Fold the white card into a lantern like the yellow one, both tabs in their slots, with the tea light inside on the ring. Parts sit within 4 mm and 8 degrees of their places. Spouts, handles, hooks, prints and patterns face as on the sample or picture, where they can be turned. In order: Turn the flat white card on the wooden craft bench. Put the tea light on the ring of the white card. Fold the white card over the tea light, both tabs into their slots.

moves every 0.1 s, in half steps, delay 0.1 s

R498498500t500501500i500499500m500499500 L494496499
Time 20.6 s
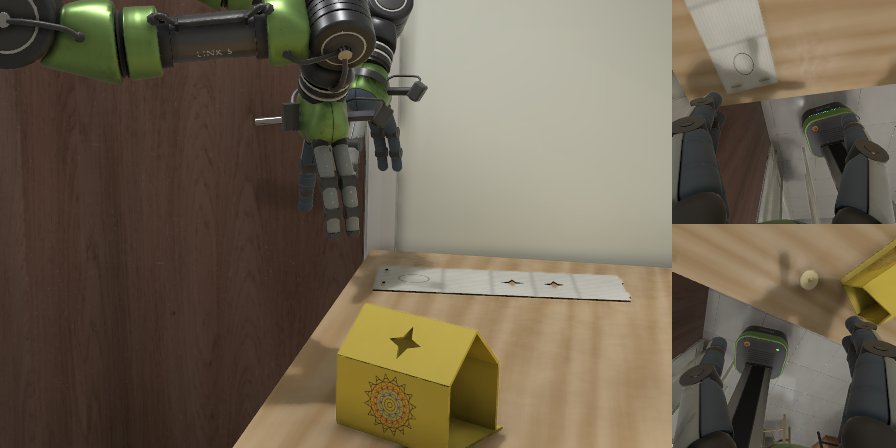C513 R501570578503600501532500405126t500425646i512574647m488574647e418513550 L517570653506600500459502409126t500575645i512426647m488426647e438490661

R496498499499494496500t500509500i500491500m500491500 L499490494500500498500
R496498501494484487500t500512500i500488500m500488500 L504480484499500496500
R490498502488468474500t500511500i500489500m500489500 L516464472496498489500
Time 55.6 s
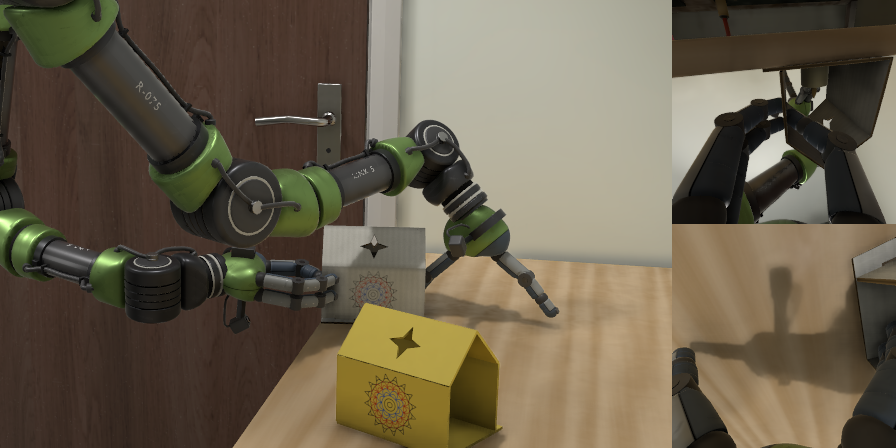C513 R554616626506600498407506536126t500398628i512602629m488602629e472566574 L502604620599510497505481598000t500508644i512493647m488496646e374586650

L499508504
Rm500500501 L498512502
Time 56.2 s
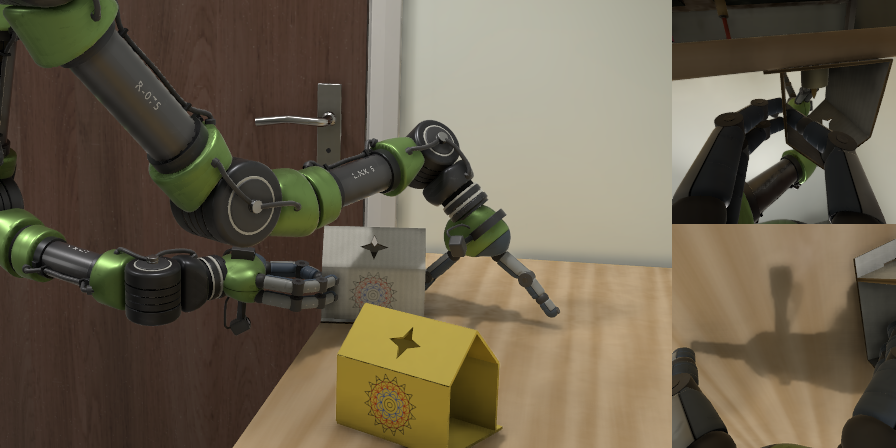C513 R555616626506600498407507537126t500398628i512603628m488604628e472566574 L502605620600509497505481598000t500508644i512493646m488496646e374586650

L498506500
L498502500
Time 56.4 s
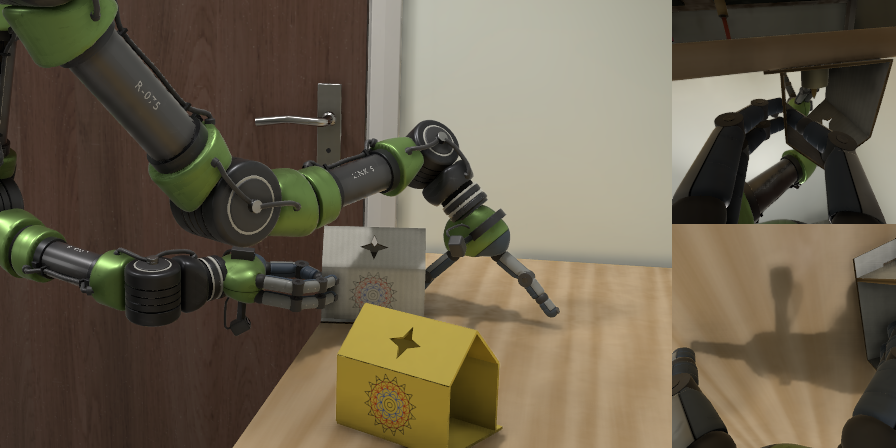C513 R555616626506600498407507537126t500398628i512603628m488603628e472566574 L502605620599509497505481598000t500508644i512493646m488496646e374586650

Rm500498501
L498502500i500527484
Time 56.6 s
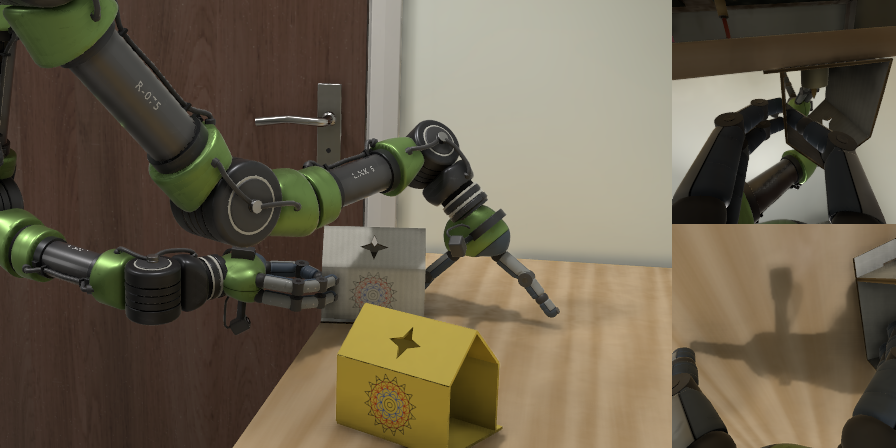C513 R555616626506600498407506536126t500398628i512603628m488603628e473566574 L502605620599510497505481598000t500508644i512493646m488496646e374586650

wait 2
R498498498 Lt500486493i500515493m500508496
R498490498 Lt500501500i500501500m500501500
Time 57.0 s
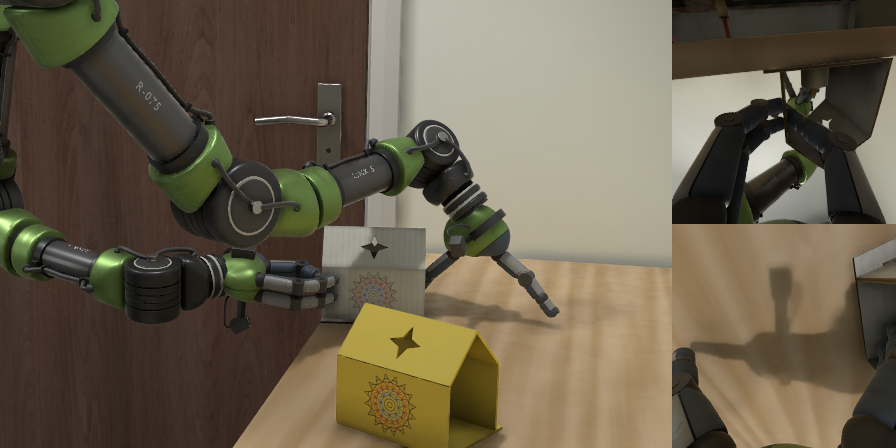C513 R555616626506600498407506536126t500398628i512602628m488602629e472566574 L502605620599510496505481598000t500508644i512493646m488496646e374586650

R507482497 Lt500501500i500499500m500499500
R519474497i500501499 L496502499t500502500i500497500m500497500
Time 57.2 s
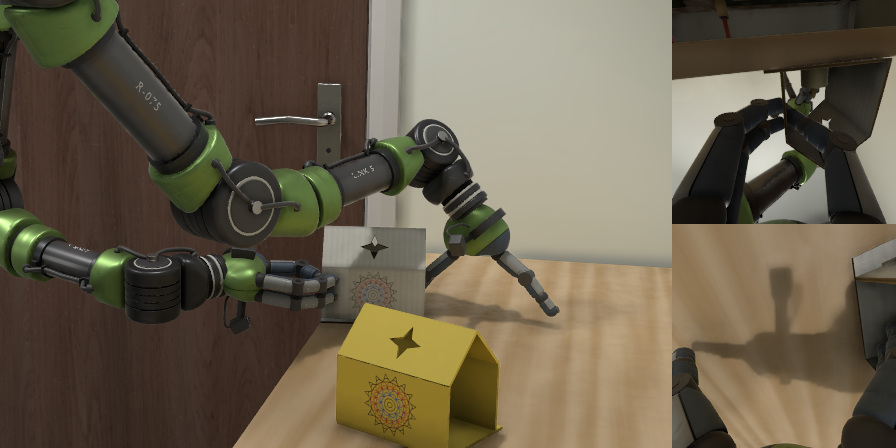C513 R555615626507600497407507536126t500398628i512602629m488600630e472566574 L502605620599510497505481598000t500511645i512492647m488495646e374586650

R543470497m500501499 L484500500t500502500i500496500m500496500
R561466497500496498500m500503498 L468498499t500508500i500491500m500489500
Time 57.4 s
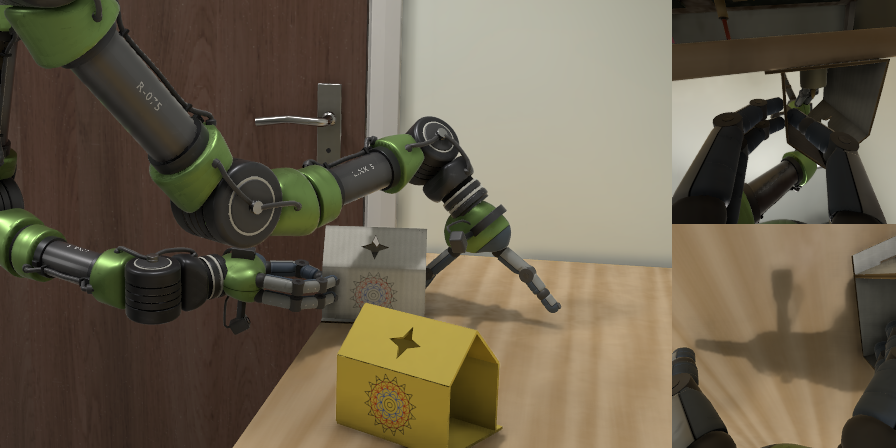C513 R556613626508600497407508536126t500398628i512602629m488599631e474565575 L502605620599510497505481598002t500512645i512490647m488494646e374586651

R571454497500488498500 L451490501498500500500t500517500i500484499m500481500
R569436499500480498500 L441482501496498499500t500523501i500478500m500475501
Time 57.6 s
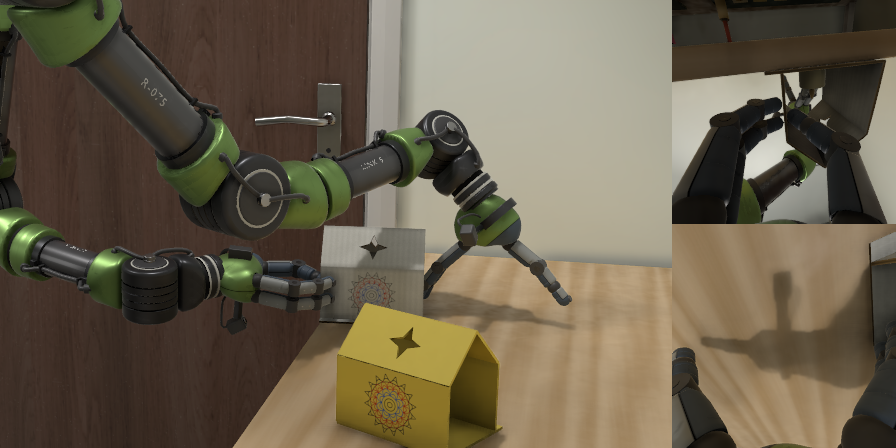C513 R563610626508600497407508534126t500398628i512602629m488602629e478561576 L498605620599511497505481598017t500519645i512483647m488486646e372585653

R562420502500472500500 L439464501490500500500t500521501i500479500m500477501
R556412503500468500500 L443448501484500500500t500513500i500485500
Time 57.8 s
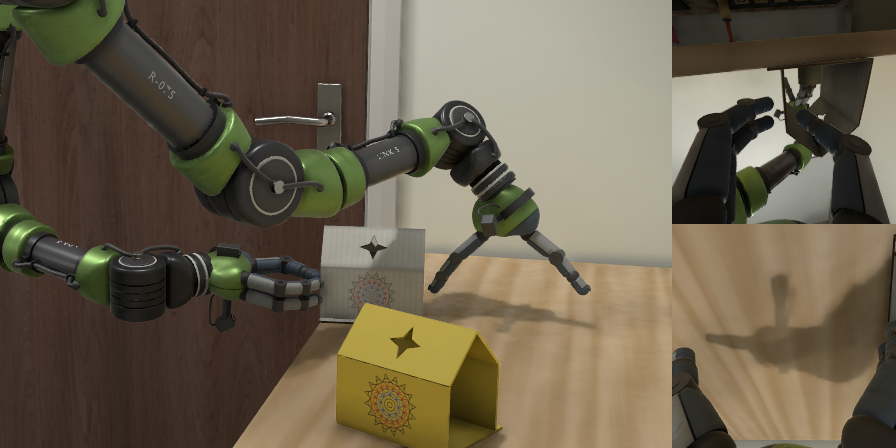C513 R567605626508600497405509530126t500398628i512602629m488602629e481558577 L494603620599511497505482598040t500530646i512473647m488474647e370584657

R546420503500470500500 L447438502478500501500m500492500
R534436501500476498500 L451434503476498500500
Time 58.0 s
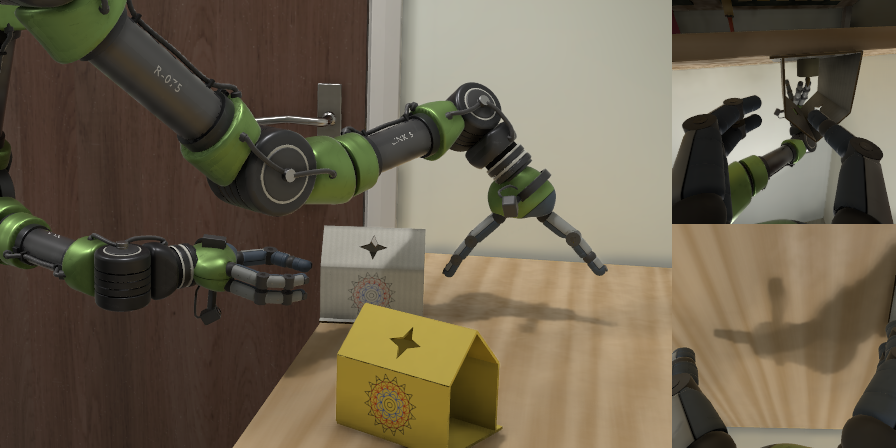C513 R573597627508600498402508519126t500398628i512602629m488602628e484554577 L489598621599511496505488599058t500539646i512463647m488464647e367582660

R520460499 L458442500478498501500
L466454499484500500500
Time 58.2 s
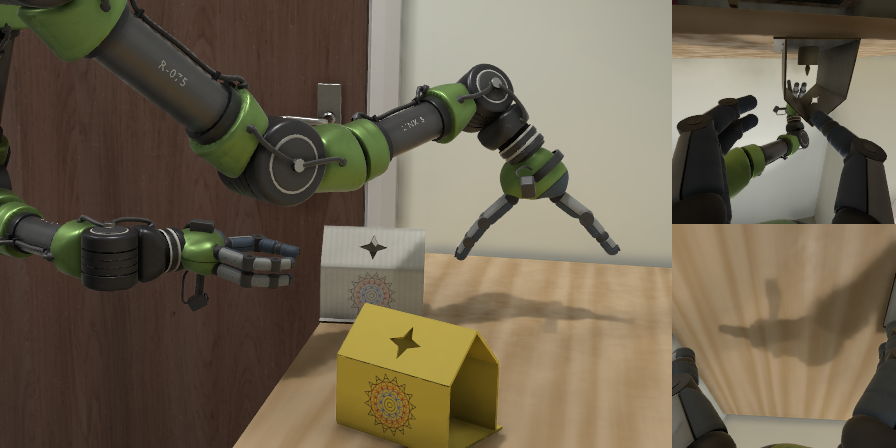C513 R575594627508600498401509515126t500398628i512602629m488602628e486553577 L486594621599511496505494600060t500539645i512462646m488463647e366581664

L478472499490500500500
R500496498
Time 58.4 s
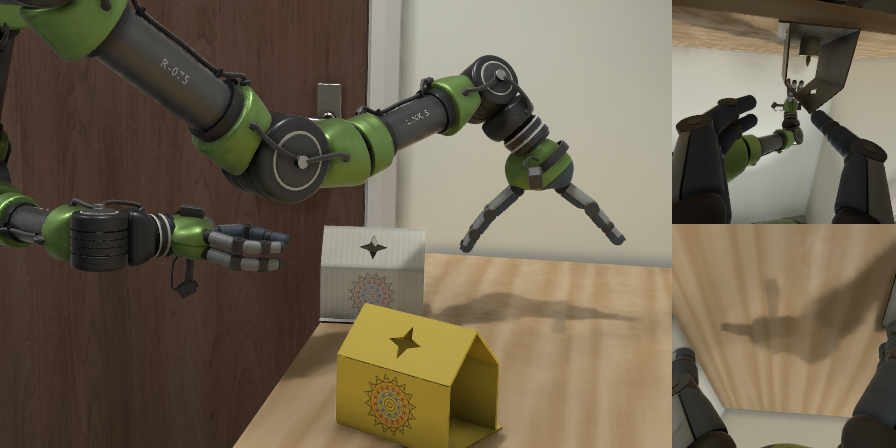C513 R576592627509600499401509513126t500398628i512602629m488602628e486553577 L483590621599510496504498600060t500539645i512462646m488463647e366580666

hold
L498498498
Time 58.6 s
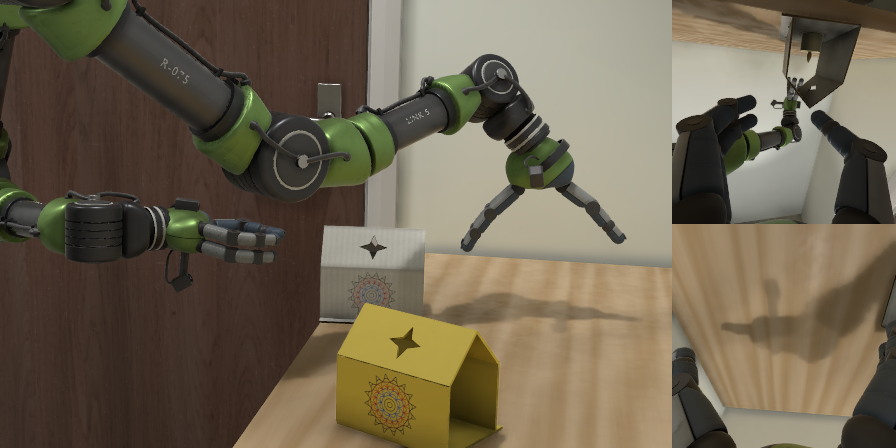C513 R576592627509600499401509513126t500398628i512602629m488602628e486553577 L483589621599511496504500600060t500539645i512462646m488463647e365579667

hold
hold
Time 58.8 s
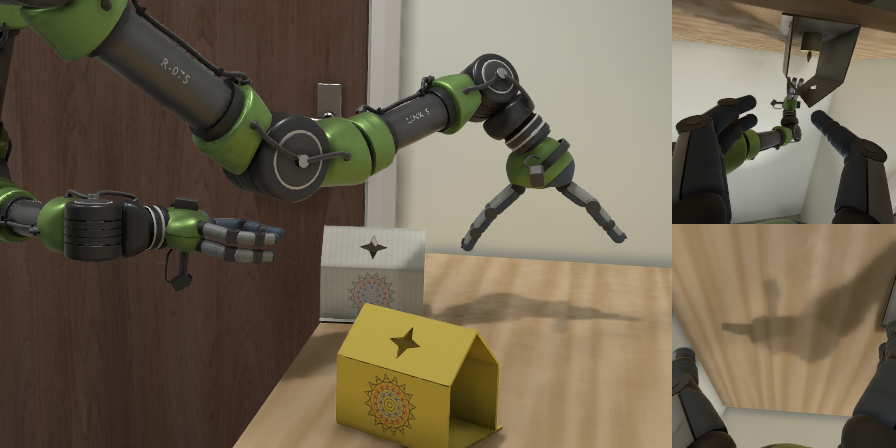C513 R576592627509600499401509513126t500398628i512602629m488602628e486553577 L483589621599511496504500600060t500539645i512462646m488463647e365579667

hold
hold
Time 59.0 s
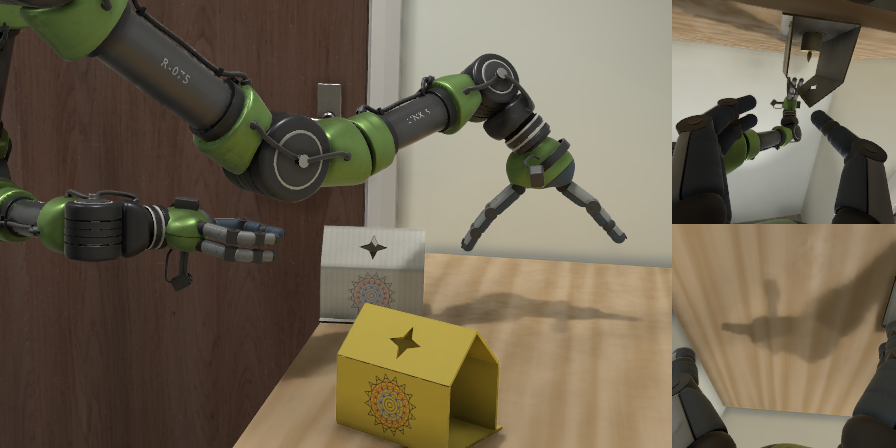C513 R576592627509600499401509513126t500398628i512602629m488602628e486553577 L483589621599511496504500600060t500539645i512462646m488463647e365579667

hold
hold
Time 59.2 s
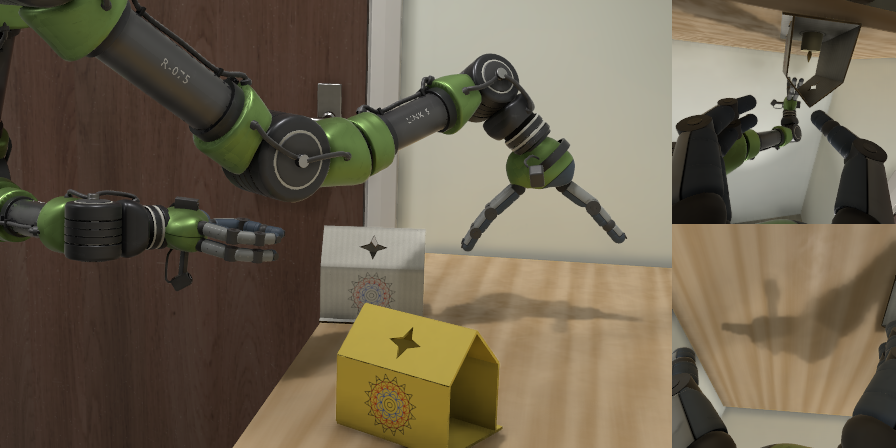C513 R576592627509600499401509513126t500398628i512602629m488602628e486553577 L483589621599511496504500600060t500539645i512462646m488463647e365579667

hold
hold
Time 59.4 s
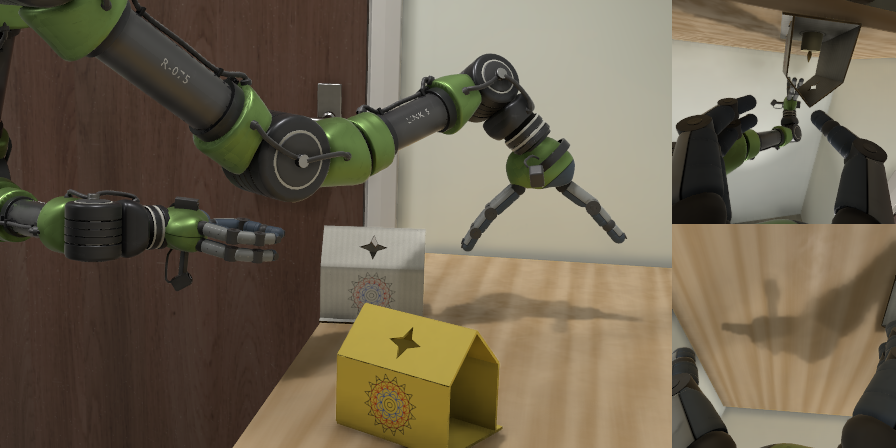C513 R576592627509600499401509513126t500398628i512602629m488602628e486553577 L483589621599511496504500600060t500539645i512462646m488463647e365579667

done
